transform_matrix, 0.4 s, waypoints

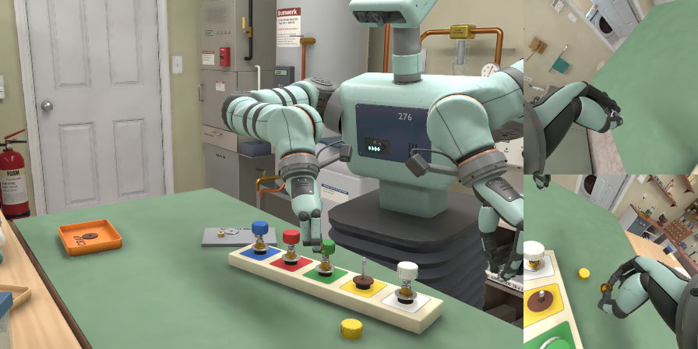R 581 137 964, -11 15 -98, 83 56 -1, 4, tips 15 26 90, 16 48 92, 6 37 53. L 524 387 991, 0 0 -100, -24 -97 0, 5, tips 13 -29 104, 20 -47 106, 5 -47 105. Base. Camera 1191 576 1263, -72 -65 -23, -67 74 0
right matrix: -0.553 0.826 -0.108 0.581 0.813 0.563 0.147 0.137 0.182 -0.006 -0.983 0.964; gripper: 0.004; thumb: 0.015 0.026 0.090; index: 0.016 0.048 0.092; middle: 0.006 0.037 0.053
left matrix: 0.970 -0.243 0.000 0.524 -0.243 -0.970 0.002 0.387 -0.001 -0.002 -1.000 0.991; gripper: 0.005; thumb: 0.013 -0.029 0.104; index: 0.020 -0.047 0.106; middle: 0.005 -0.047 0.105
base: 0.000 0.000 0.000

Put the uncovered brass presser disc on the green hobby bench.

right matrix: -0.552 0.828 -0.102 0.610 0.815 0.561 0.148 0.125 0.180 -0.001 -0.984 0.894; gripper: 0.000; thumb: 0.016 0.032 0.088; index: 0.017 0.042 0.088
left matrix: 0.970 -0.242 0.000 0.524 -0.242 -0.970 0.002 0.387 -0.001 -0.002 -1.000 0.991; gripper: 0.000; thumb: 0.014 -0.036 0.102; index: 0.019 -0.042 0.104; middle: 0.005 -0.044 0.104
